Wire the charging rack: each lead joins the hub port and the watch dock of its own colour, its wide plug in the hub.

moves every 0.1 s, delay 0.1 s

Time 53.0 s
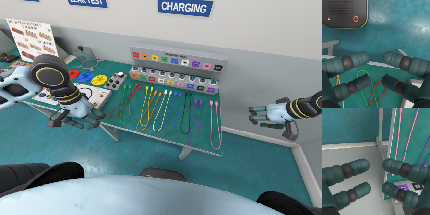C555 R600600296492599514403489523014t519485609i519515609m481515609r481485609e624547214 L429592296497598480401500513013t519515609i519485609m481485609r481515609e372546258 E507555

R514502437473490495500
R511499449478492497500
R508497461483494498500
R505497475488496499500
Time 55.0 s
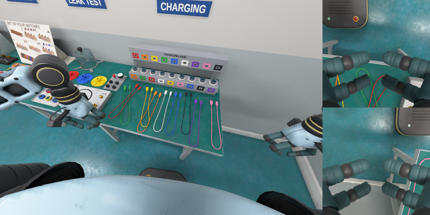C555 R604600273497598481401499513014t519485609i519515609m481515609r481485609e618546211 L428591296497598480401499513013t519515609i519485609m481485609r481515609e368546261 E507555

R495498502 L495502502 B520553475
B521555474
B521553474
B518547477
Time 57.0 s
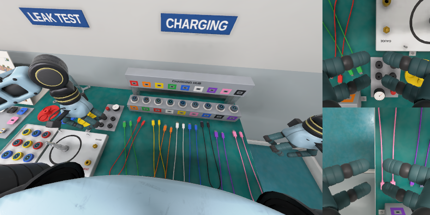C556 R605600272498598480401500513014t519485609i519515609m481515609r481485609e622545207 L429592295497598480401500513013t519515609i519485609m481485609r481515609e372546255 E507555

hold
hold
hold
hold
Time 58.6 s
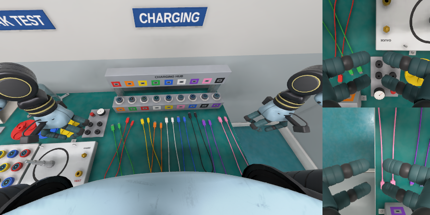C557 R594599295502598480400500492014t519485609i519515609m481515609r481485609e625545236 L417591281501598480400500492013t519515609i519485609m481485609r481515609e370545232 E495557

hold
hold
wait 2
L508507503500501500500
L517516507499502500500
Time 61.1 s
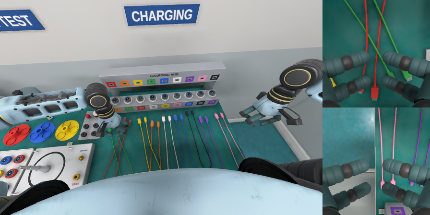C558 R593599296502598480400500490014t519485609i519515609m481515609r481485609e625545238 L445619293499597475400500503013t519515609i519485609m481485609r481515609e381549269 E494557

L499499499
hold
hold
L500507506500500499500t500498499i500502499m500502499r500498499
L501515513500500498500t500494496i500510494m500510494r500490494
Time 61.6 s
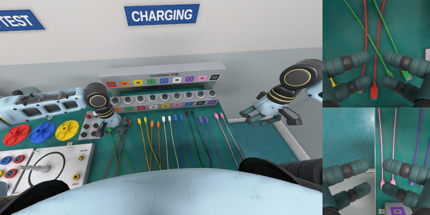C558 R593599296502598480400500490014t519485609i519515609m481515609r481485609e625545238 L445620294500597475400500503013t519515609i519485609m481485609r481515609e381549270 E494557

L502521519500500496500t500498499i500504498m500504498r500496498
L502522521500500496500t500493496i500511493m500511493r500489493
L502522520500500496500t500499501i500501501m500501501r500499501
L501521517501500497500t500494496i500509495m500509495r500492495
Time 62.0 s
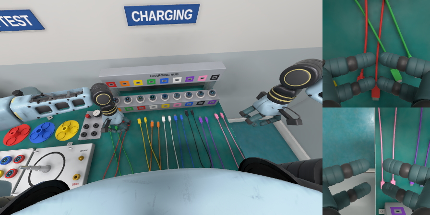C558 R593599296502598480400500490014t519485609i519515609m481515609r481485609e625545237 L446627301504597474400505503000t519509606i519494604m481494605r481506605e384553273 E494557

L501520511501500498500t500502503i500495505m500496504r500504504
L500518506i500495504
L500513503
L500508503r500502502
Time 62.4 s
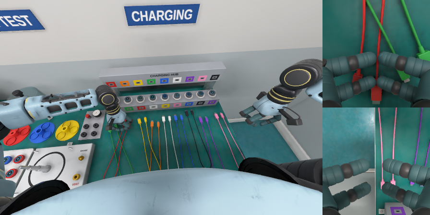C558 R593599296502598480400500490014t519485609i519515609m481515609r481485609e625545237 L447634304505597475400506503003t519510609i519491608m481491608r481510608e386556275 E494557

Lm500499501
hold
Lr500501502
hold
Lm500499501
hold
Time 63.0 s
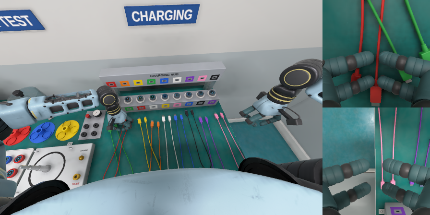C558 R593599296502598480400500490014t519485609i519515609m481515609r481485609e625545238 L447634305505597475400506503005t519510609i519490609m481490608r481509608e386556275 E494557

L499499500r500502503
L499498499t500495500i500505500m500504501r500497502
Lr500496501
Lt500495500m500505500
L500499499t500499499i500502499m500503498r500497499
Lt500497498i500504497m500505496r500495497
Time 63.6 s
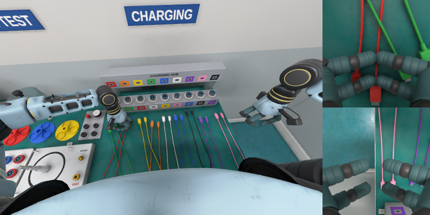C558 R593599296502598480400500490014t519485609i519515609m481515609r481485609e625545238 L447634305505597475400506503000t519506609i519493609m481492610r481507610e386556275 E494557

Lm500505496
hold
L500499499i500504498
Li500505497m500504497r500496497
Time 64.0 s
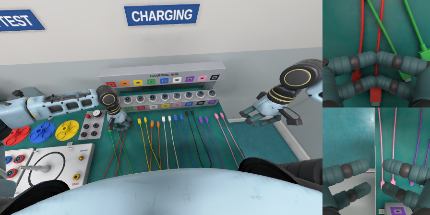C558 R593599296502598480400500490014t519485609i519515609m481515609r481485609e625545238 L447634305505597475400506503000t519506609i519493609m481494608r481506609e386556275 E494557

L500498499t500497498m500505497r500495497
Li500506496m500506496r500494496
L499498500t500496497
L499497499i500507495m500507495r500493495
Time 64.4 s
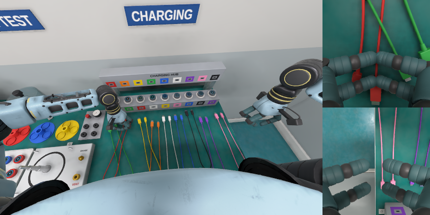C558 R593599296502598480400500490014t519485609i519515609m481515609r481485609e625545237 L447633305505597475400506503000t519506609i519494608m481494609r481506609e386555275 E494557

L499492498t500495497i500507495
L499487496500500502500t500495496i500508494m500508494r500492494
L499479494500501503500m500509494r500491493
L499474492500501505500t500494496i500509493m500509493e499487501
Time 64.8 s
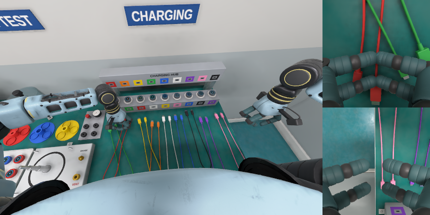C558 R593599296502598480400500490014t519485609i519515609m481515609r481485609e625545237 L447630304504597475400505504000t519505608i519494608m481494609r481506609e385554274 E494557

L499475492500501504500t500494496m500510493r500490493e499485501
L499480494500501504500i500510493m500510492r500490492e499488501
L499488496t500494495i500511492m500511491r500489491
Lt500493494i500511491m500512490r500488490
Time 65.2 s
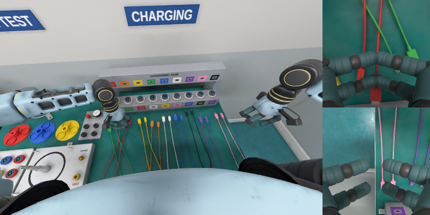C558 R593599296502598480400500490014t519485609i519515609m481515609r481485609e625545238 L446622302499597476400501505000t519505608i519495608m481494609r481506609e385550274 E494557

Li500511491
L500499499t500492494i500512490m500513489r500487489
hold
Lt500492493i500513489m500514488r500486488
Lr500486487
L498495501t500491493i500514488m500515487r500485487
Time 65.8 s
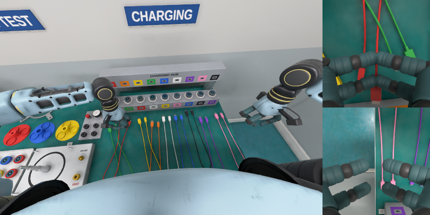C558 R593599296502598480400500490014t519485609i519515609m481515609r481485609e625545238 L446621302499597475400500505000t519505608i519495608m481494609r481506609e385550275 E494557

L497485504500499499500r500485486
L494475512501498499500t500491492i500515487m500515486r500484485
L490467521501496498500t500490492i500515486m500516485
L487463530501494497500r500483484
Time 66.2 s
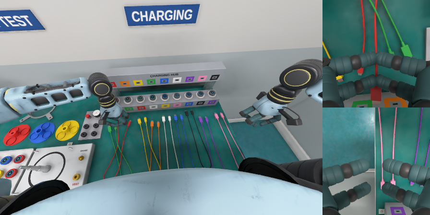C558 R593599296502598480400500490014t519485609i519515609m481515609r481485609e625545238 L445614306500597476400501503000t519505608i519495608m481494609r481506609e384547274 E494557

L484462535501493497500t500490491i500516485m500517484
L484463537501493497500t500489491m500517483r500483483
L484465537501493497500i500517484r500482482
L486472534501495497500t500489490m500518482
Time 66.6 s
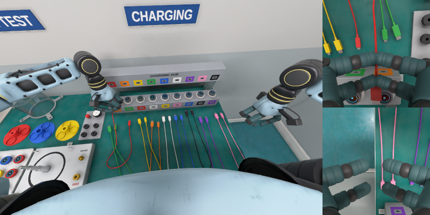C558 R593599296502598480400500490014t519485609i519515609m481515609r481485609e625545237 L439601318506597477400505494000t519505608i519495608m481494609r481506609e385544274 E494557

L490483530501496498500i500517483m500518481r500481481
L494492522t500488489i500518482m500519480r500481480e508495509
hold
L498499504i500518481r500480479
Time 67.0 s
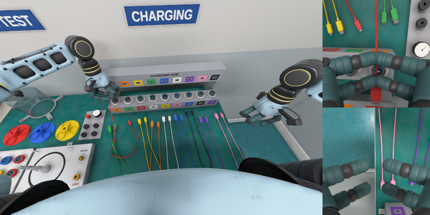C558 R593599296502598480400500490014t519485609i519515609m481515609r481485609e625545237 L437597327509597477401507491000t519504608i519495608m481494609r481506609e387542277 E494557

hold
Lm500520479
hold
L499500502501500499500
L498500509501501497500
L498500512
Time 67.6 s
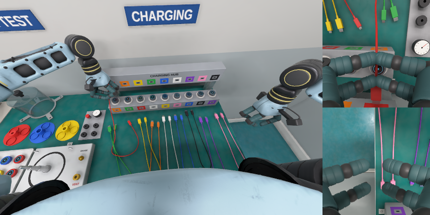C558 R593599296502598480400500490014t519485609i519515609m481515609r481485609e625545237 L437597328509597478401508491000t519504608i519495608m481494609r481506609e387542278 E494557

L498500511500501498500
L499500508
L499499506
L499499506
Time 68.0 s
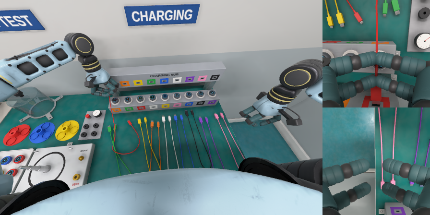C558 R593599296502598480400500490014t519485609i519515609m481515609r481485609e625545237 L436597332512597478401510492000t519504608i519495608m481495609r481505609e389542279 E494557

L498499509
L498500512
L498500516
L498500516
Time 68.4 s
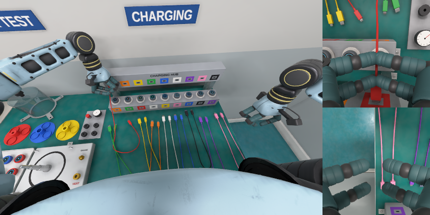C557 R593599297502598481400500490014t519485609i519515609m481515609r481485609e624545239 L436597335511597478401510492000t519504608i519495608m481495609r481506610e391543283 E494557

Lr500480478
L498500508
L498500504i500519481
L499500501
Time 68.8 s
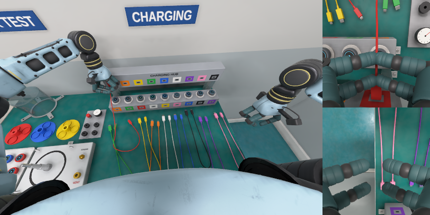C557 R593599297502598481400500490014t519485609i519515609m481515609r481485609e624545239 L436597337511597478401510492000t519504608i519495608m481495610r481506610e391543284 E494557

L499500499
L499500499
hold
hold
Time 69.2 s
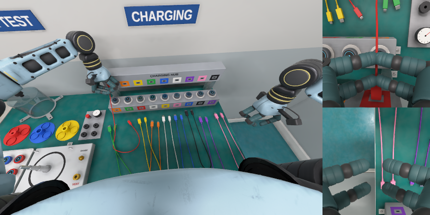C558 R593599296502598480400500490014t519485609i519515609m481515609r481485609e624545238 L436597335511597478401510492000t519504608i519495608m481495610r481506610e390543281 E494557

L499500502
hold
hold
L499500502
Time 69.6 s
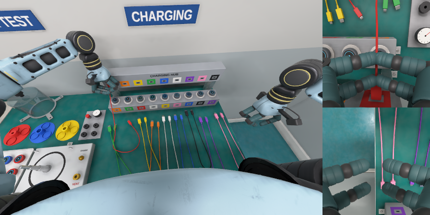C558 R593599296502598480400500490014t519485609i519515609m481515609r481485609e624545238 L436597335511597478401510492000t519504608i519495608m481495610r481506610e391543282 E494557

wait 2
Lt500489491i500516484m500518481r500482480
Lt500497496i500507492m500508490r500491489
Lt500507500i500495499m500495497r500504497
Lt500510501i500490501m500490499r500509499
Lm500489501r500511500
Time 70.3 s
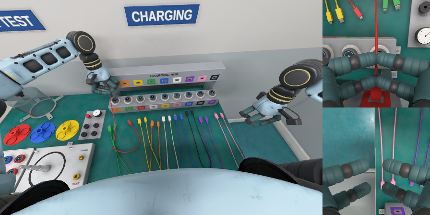C558 R593599296502598480400500490014t519485609i519515609m481515609r481485609e625545238 L436597335511597478401510492002t519510608i519492607m481491607r481508607e391543282 E494557

Lm500490502r500511502
Lt500502501m500496501r500509502
Lm500500501r500502501
Lm500502500r500499500
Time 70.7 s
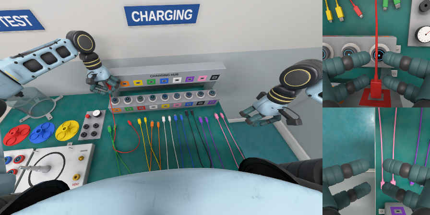C558 R593599296502598480400500490014t519485609i519515609m481515609r481485609e625545237 L436597335511597478401510492013t519515609i519485609m481483609r481518609e391543281 E494557

L500498498r500497500
hold
L500498498
L501495493
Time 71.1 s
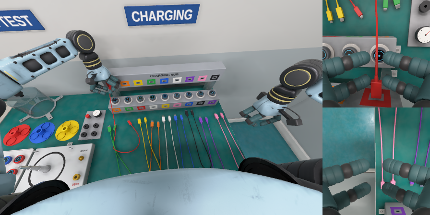C558 R593599296502598480400500490014t519485609i519515609m481515609r481485609e625545237 L436597335511597478401510492013t519515609i519485609m481485609r481515609e391543281 E494557

L504491485
L513492476e492494491
L525500470500500501500
L535511468499501502500
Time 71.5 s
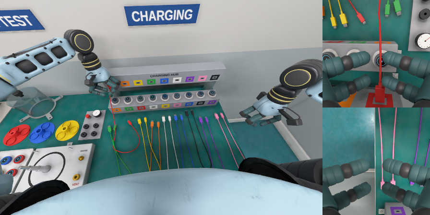C558 R593598296502598480400500490014t519485609i519515609m481515609r481485609e625545237 L440595329511597479401510492013t519515609i519485609m481485609r481515609e389541279 E494557

L542518469
L544522470499501502500
L545523470499500502500
L545524469
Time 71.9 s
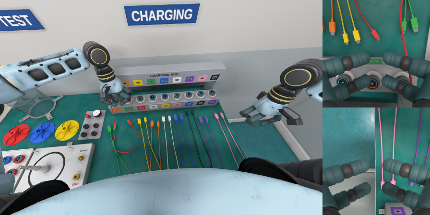C558 R593598296502598480400500490014t519485609i519515609m481515609r481485609e625545237 L455602318507597478400506493013t519515609i519485609m481485609r481515609e392543282 E494557

L545524470499500501500e520507517
L545524470499500501500
L545524470499500502500
L544524470
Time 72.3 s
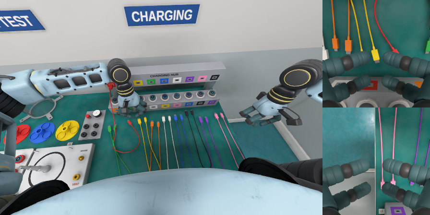C558 R593599296502598480400500490014t519485609i519515609m481515609r481485609e624545237 L471611308505597477400503493013t519515609i519485609m481485609r481515609e399547288 E494557

L544524470499501501500
L544523471499501501500
L543523471500501502500
L538520474e536509514
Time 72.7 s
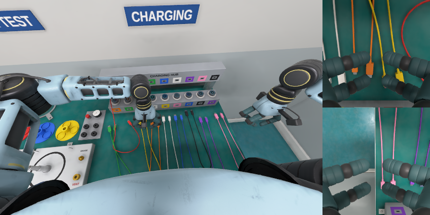C558 R593599296502598480400500490014t519485609i519515609m481515609r481485609e624545237 L486619298502597476400501494013t519515609i519485609m481485609r481515609e412552295 E494557

L531516479500500501500e530508510
L520510485
L510505492
L503502497
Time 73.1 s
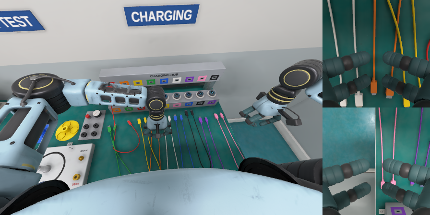C558 R593599296502598480400500490014t519485609i519515609m481515609r481485609e624545238 L495624292501597475400499494013t519515609i519485609m481485609r481515609e420554297 E494557

hold
hold
hold
L499506505t500498499i500502499m500503499r500498499
L499513511t500494496i500509494m500510494r500490494
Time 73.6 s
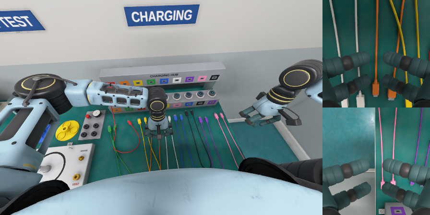C558 R593599296502598480400500490014t519485609i519515609m481515609r481485609e624545238 L495624293501597475400500494013t519515609i519485609m481485609r481515609e420554297 E494557

L498518514t500498498i500503498m500504498r500496498
L498520514500501500500t500493496i500510494m500510493r500489493
L498519510t500499501i500501501m500501501r500499501
L499517506t500494497i500508495m500509495r500492495
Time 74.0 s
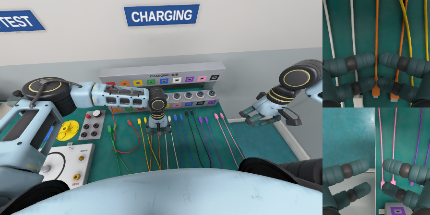C558 R593599296502598480400500490014t519485609i519515609m481515609r481485609e624545237 L495631297501597475400499494000t519509606i519493604m481493605r481507605e422558297 E494557

L499512503t500501502i500499503m500500502r500500502
L499507503t500502503i500496505m500496504r500504504
L499503502i500495505r500504504
hold
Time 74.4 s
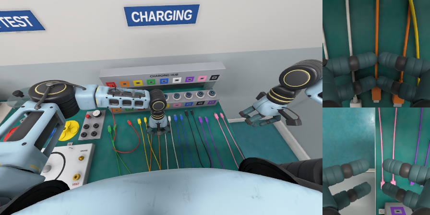C558 R593599296502598480400500490014t519485609i519515609m481515609r481485609e624545237 L495634299501597475400499495002t519510609i519491608m481491608r481509608e422559297 E494557

hold
Lt500495500i500505500m500504500r500496500
Li500505500
Lt500495500i500505500m500505500r500495500
Lt500499499i500502499m500502499r500497499
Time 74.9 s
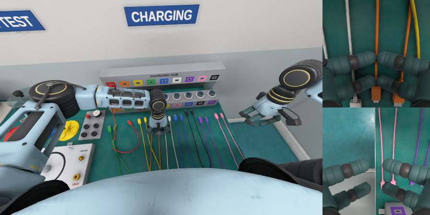C558 R593599296502598480400500490014t519485609i519515609m481515609r481485609e624545237 L495634299501597475400500495000t519507609i519493609m481493609r481508609e422559297 E494557

Lt500497498i500505497m500505497r500495497
hold
Lt500497498
Li500504497
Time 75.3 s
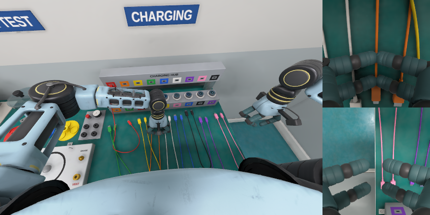C558 R593599296502598480400500490014t519485609i519515609m481515609r481485609e624545238 L495634299501597475400500495000t519506609i519494609m481494609r481506609e422559297 E494557

L499499499
hold
hold
L500498499
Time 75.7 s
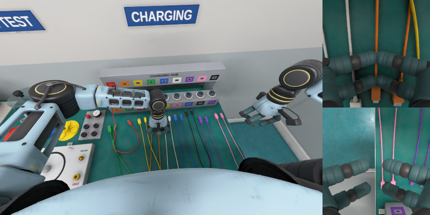C558 R593599296502598480400500490014t519485609i519515609m481515609r481485609e624545237 L495634299501597475400500495000t519506609i519494609m481494609r481506609e422559297 E494557

L500497499
L500492498
L499487497t500497498i500505497m500504497r500496497
L499479494i500505496m500505497r500495497
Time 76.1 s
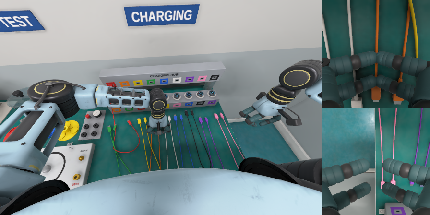C558 R593599296502598480400500490014t519485609i519515609m481515609r481485609e624545237 L495632299501597475400499495000t519506609i519494609m481494609r481506609e422558297 E494557

L500473492t500496497i500506495m500505496r500494496e494486501
L500473492m500506496e495486501
L499478493t500495497i500507495m500507495r500493495e497488501
L499486495t500495497i500507495
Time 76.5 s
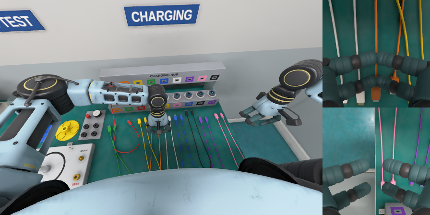C558 R593599296502598480400500490014t519485609i519515609m481515609r481485609e624545237 L495623296501597476400500494000t519506609i519494609m481494609r481506609e420554297 E494557

Lt500495496i500508494m500508494r500492494
Lt500495496i500509494
Lt500494496i500509493m500509493r500491493
Lt500494496i500510493m500510493
L498499500t500494495i500510492m500510492r500490492
L488498501i500511491m500511491r500489491
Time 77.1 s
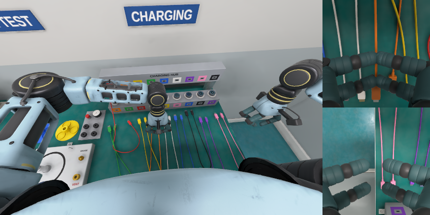C558 R593599296502598480400500490014t519485609i519515609m481515609r481485609e624545237 L495622296501597475400500495000t519505608i519495609m481494609r481506609e420553298 E494557

L475496502t500493495
L460494504500499499500t500493494i500512490m500512490r500488490
L449492506t500492494
L443490507500498500500m500513489r500487489e453489477
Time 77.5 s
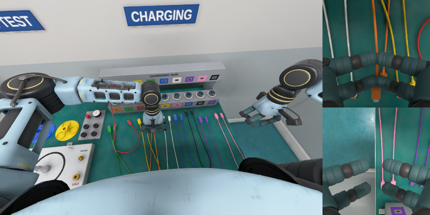C558 R593599296502598480400500490014t519485609i519515609m481515609r481485609e624545237 L486620297502597475400500494000t519505608i519495608m481494609r481506609e409552293 E494557

L441490507i500513489e453487473
L440490506t500491493i500514488m500514488r500486488
L440490507500499501500m500514487r500486487
L440491507t500491492i500514487r500485486
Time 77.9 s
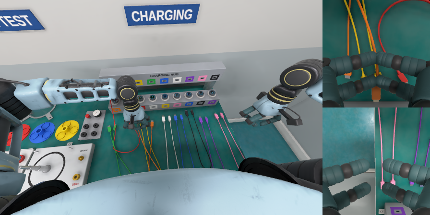C558 R593599296502598480400500490014t519485609i519515609m481515609r481485609e624545237 L465617300503597476400501492000t519505608i519495608m481495609r481506609e393548283 E494557

L444493509500499501500i500515487m500515486
L455503512t500490492i500515486r500484486
L468512515t500490492i500516486m500516485r500484485
L476519513t500490491i500516485m500516484r500483484
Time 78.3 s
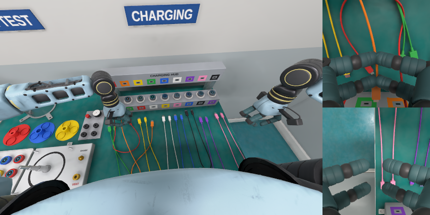C558 R593598296502598480400500490014t519485609i519515609m481515609r481485609e625545238 L448616304503597476400500491000t519505608i519495608m481494609r481506609e385547274 E494557

L480519509t500489491m500517484
L481518504i500517484m500517483r500483483e496503494
L483516501t500489490i500517483m500518482r500482482e496502494
L488511500e497500496
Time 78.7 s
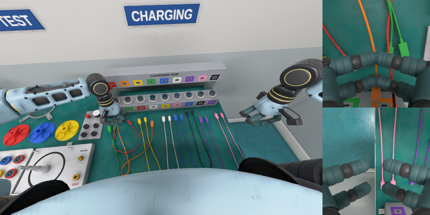C558 R593599296502598480400500490014t519485609i519515609m481515609r481485609e625545237 L441623307502597475400500491000t519505608i519495608m481495609r481506609e383550272 E494557

L494506500t500488490i500518482m500518481r500481481
Lt500488489i500518481m500519480r500481480
Li500519481
hold
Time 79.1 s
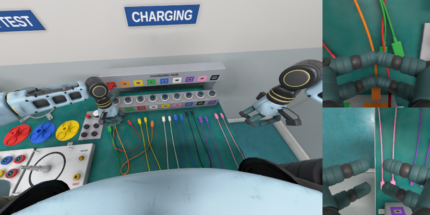C558 R593599296502598480400500490014t519485609i519515609m481515609r481485609e625545237 L438625307502597476400500491000t519505608i519495608m481495609r481506609e383550272 E494557

L500499500
L499499505501499500500
L499500511
L499500512
